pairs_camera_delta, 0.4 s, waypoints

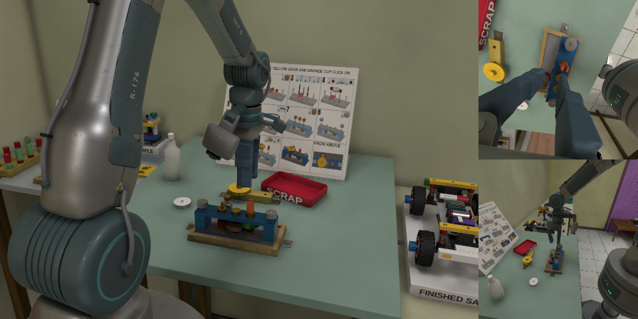R 13 47 955, -1 93 37, -32 35 -88, 25. Base. Camera 579, 0 -91 -40

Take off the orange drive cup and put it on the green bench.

position x=+4 y=+49 z=-4 rotation rx=-0.6 ry=-0.3 rz=-0.2 | base forward=+0 left=+0 turn_left=+0.0
